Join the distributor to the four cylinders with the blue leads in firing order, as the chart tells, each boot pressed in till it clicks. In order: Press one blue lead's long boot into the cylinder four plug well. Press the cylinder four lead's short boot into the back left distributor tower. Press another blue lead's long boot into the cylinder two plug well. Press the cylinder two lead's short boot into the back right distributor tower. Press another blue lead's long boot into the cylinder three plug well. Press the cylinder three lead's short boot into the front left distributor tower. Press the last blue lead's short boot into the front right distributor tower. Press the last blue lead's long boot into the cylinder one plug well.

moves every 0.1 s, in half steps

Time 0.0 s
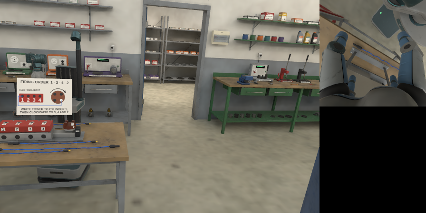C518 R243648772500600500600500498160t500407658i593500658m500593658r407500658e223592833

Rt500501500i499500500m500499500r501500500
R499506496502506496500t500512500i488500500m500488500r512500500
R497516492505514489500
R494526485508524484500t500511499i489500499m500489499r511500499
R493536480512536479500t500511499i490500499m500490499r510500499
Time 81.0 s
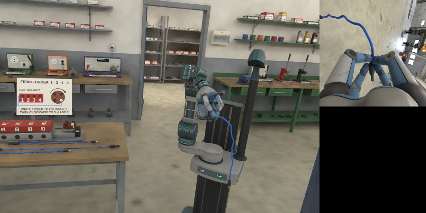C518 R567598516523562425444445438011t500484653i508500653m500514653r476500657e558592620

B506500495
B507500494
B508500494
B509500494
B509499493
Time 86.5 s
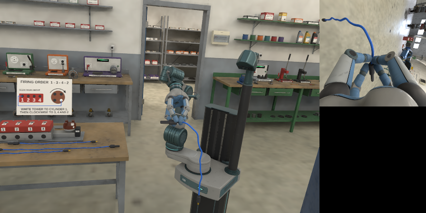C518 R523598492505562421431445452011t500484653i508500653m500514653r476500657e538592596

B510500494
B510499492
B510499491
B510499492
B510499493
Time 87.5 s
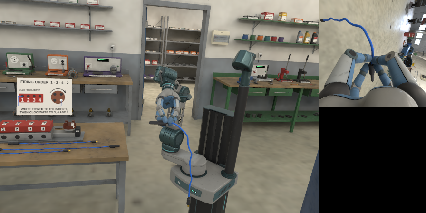C518 R511598488501562421429445456011t500484653i508500653m500514653r476500657e532592591

B505500495
B504500496
B503500497
hold
hold
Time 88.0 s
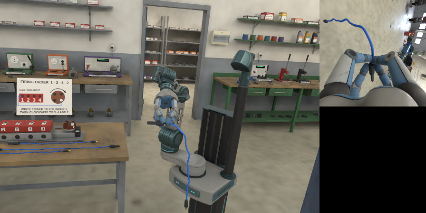C518 R509598488500562421428445457011t500484653i508500653m500514653r476500657e531592590

B501500498
B503500497
B504500497
B505500496
B506500495
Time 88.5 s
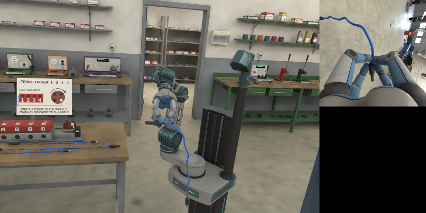C518 R507598487499562421428445458011t500484653i508500653m500514653r476500657e530592589

B507500494
B508500494
B509499494
B509499493
B510499493
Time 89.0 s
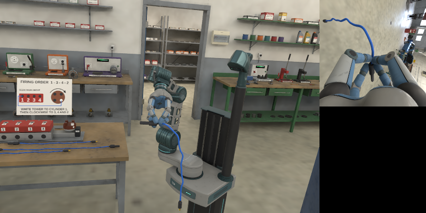C518 R501598486497562421426445460011t500484653i508500653m500514653r476500657e527592587

B510499493
B510500493
B511500492
B511499491
B510499492
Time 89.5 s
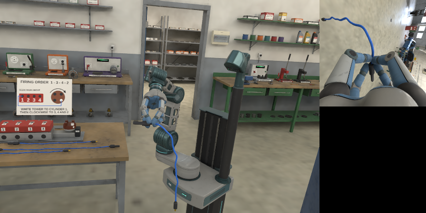C518 R494598484495562422425445462011t500484653i508500653m500514653r476500657e523592584

B509500494
B509500494
Rt500520489 B508500493
Rr540500472 B507500493
B507500494
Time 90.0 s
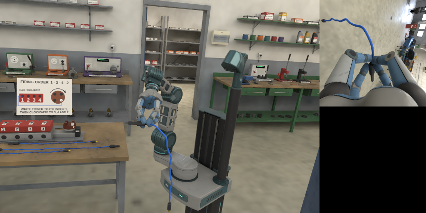C518 R490598482493562422424445464011t500484653i508500653m500514653r476500657e520592582

B506500495
B504500496
B503500497
hold
hold
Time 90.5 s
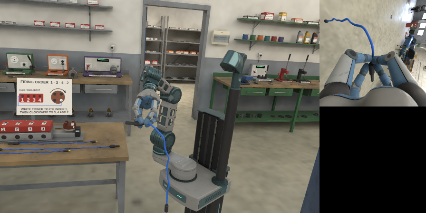C518 R487598482492562422424446465011t500484653i508500653m500514653r476500657e519592581

B500500499
B501500498
B502500498
B502500498
B503500498
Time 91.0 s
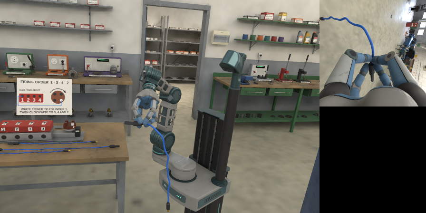C518 R486598482492562422424445465011t500484653i508500653m500514653r476500657e519592581

B504500497
B504500496
B505500496
B505500496
B506500496
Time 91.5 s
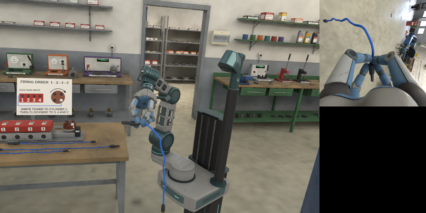C518 R483598481491562422423445466011t500485653i508500653m500514653r476500657e517592580

B507500495
B507500494
B507500494
B508499494
B509499493
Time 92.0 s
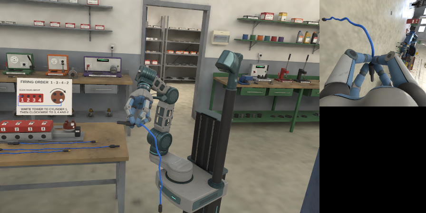C518 R478598480489562422423445468011t500485653i508500653m500514653r476500657e515592578

B510499493
B510500493
B510500493
B511499491
B512499490
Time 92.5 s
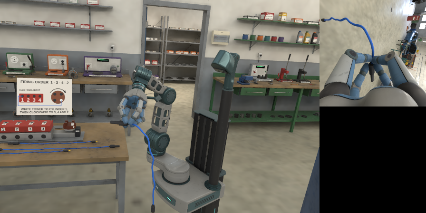C518 R471598480486562423421445471011t500484653i508500653m500514653r476500657e511592576

B512499491
B512500492
B513500491
B513499490
B514499489
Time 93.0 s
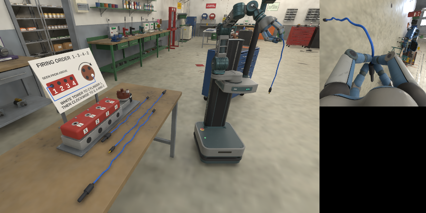C529 R684535519556562444479445419011t500484653i508500653m500514653r476500657e627529607

B514499489
B514499490
B515500489
B515499489
B515499488
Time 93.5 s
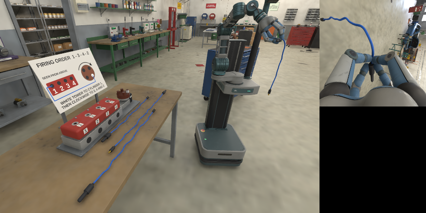C529 R679535510553562442476446420011t500484653i508500653m500514653r476500657e626529601

B516499488
B517500488
B516500488
B516500488
Ri474500478 B517499487
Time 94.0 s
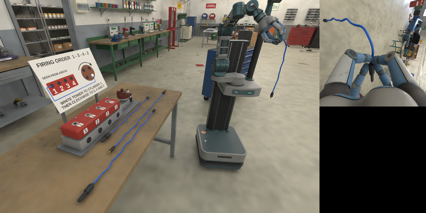C529 R673535501550562439472445421011t500484653i508500653m500514653r476500657e625529594

B517499487
B517500488
B517500488
B517500486
B518499486
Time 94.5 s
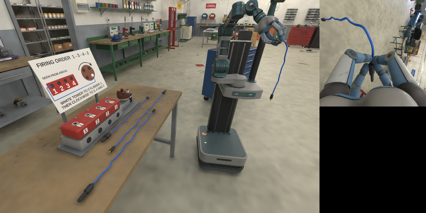C529 R666535492547562437467445423011t500484653i508500653m500514653r476500657e623529587

B518500486
B518500488
B518500487
B518500486
B517500486
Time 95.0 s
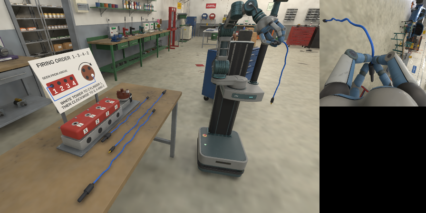C529 R659535482543562434463445425011t500484653i508500653m500514653r476500657e621529580

B517500486
B518499485
B518499485
B517500487
B517500488
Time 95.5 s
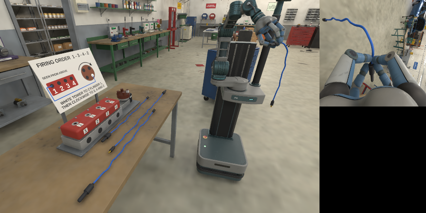C529 R652535473540562432460445427011t500484653i508500653m500514653r476500657e619529573

B517499486
B517499485
B517499487
B517500488
B517500488
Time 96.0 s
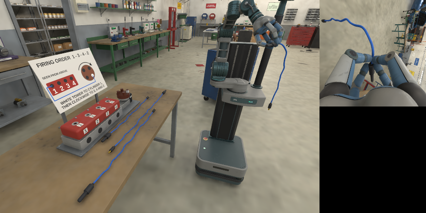C529 R644535465536562430456445429011t500485653i508500653m500514653r475500657e616529566

B516500487
B516499486
B516499487
B516500488
B515500490
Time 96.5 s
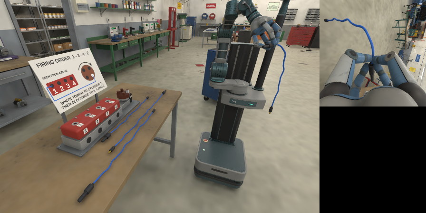C529 R636535457533562428452445431011t500485653i508500653m500514653r475500657e614529560

B514500488
B514500487
B514500488
B514500489
B513500489
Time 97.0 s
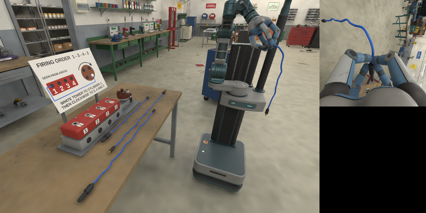C529 R629535451529562427449445433011t500485653i508500653m500514653r475500657e611529555

B513500489
B512500489
B512500490
B511500490
B511500491
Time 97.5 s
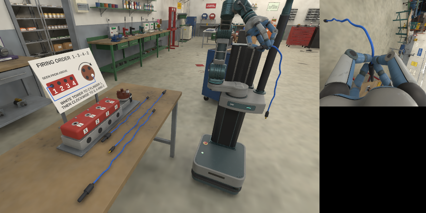C529 R622535446527562426447445435011t500485653i508500653m500514653r475500657e608529550

B511500491
B510500492
B509500492
B509500492
B508500492
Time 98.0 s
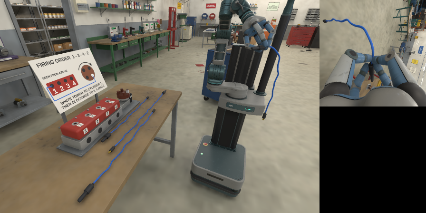C529 R617535443524562425445445437011t500484653i508500653m500514653r475500657e606529547

B507500494
B507500494
B507500494
B506500495
B505500496
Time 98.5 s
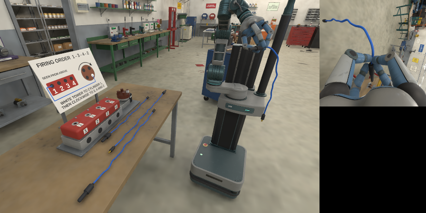C529 R613535440523562425444445438011t500484653i508500653m500514653r475500657e605529544

B505500496
B504500496
B503500497
B503500497
hold
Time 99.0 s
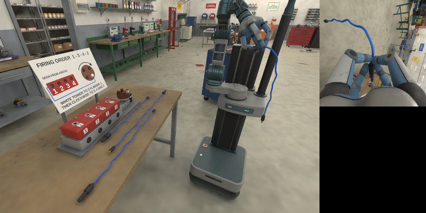C529 R611535439522562424443445439011t500484653i508500653m500514653r475500657e604529543

B502500498
hold
hold
hold
hold
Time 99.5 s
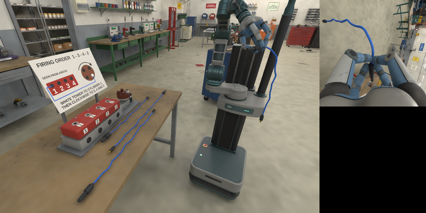C529 R611535439522562424443445439011t500484653i508500653m500514653r475500657e603529543

hold
hold
hold
hold
hold
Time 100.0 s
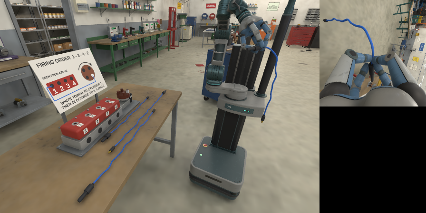C529 R611535439522562424443445439011t500484653i508500653m500514653r475500657e603529543

hold
hold
hold
hold
hold
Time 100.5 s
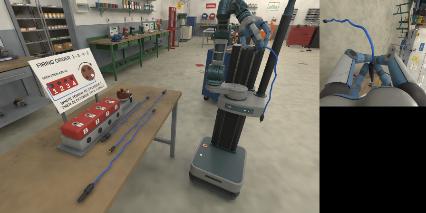C529 R611535439522562424443445439011t500484653i508500653m500514653r475500657e603529543

hold
hold
hold
hold
hold
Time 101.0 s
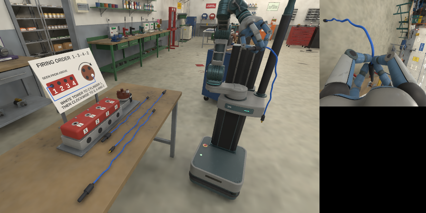C529 R611535439522562424443445439011t500484653i508500653m500514653r475500657e603529543

hold
hold
hold
hold
hold
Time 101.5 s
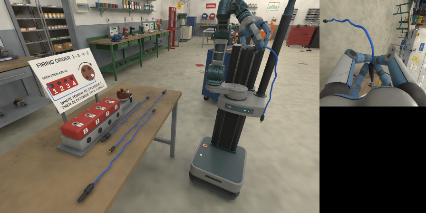C529 R611535439522562424443445439011t500484653i508500653m500514653r475500657e603529543

hold
hold
hold
hold
hold
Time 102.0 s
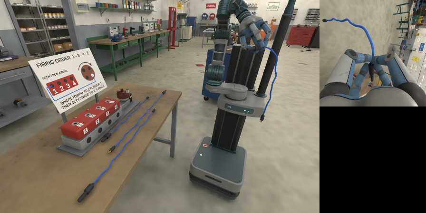C529 R611535439522562424443445439011t500485653i508500653m500514653r475500657e603529543

hold
hold
hold
hold
hold
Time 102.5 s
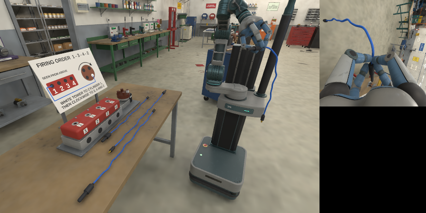C529 R611535439522562424443445439011t500485653i508500653m500514653r475500657e603529543

hold
hold
hold
hold
hold
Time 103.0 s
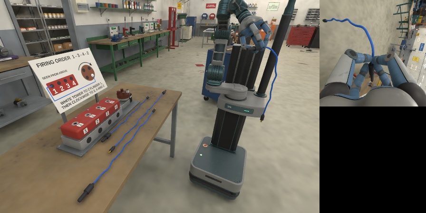C529 R611535439522562424443445439010t500485653i508500653m500514653r475500657e603529543

hold
hold
hold
hold
hold
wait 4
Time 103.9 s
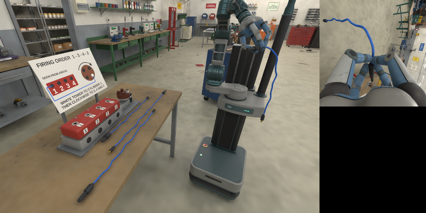C529 R611535439522562424443445439010t500485653i508500653m500514653r475500657e603529543

hold
hold
hold
hold
hold
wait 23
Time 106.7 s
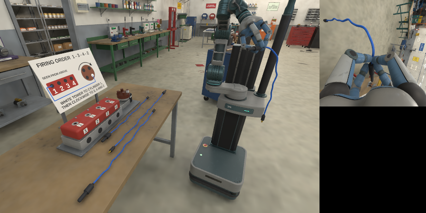C529 R611535439522562424443445439010t500485653i508500653m500514653r475500657e603529543

hold
hold
hold
hold
hold
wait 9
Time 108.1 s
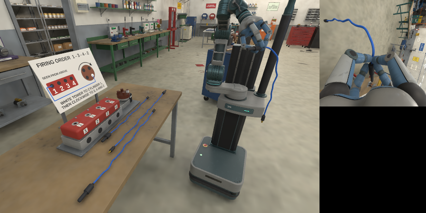C529 R611535439522562424443445439010t500485653i508500653m500514653r475500657e603529543

hold
hold
hold
hold
hold
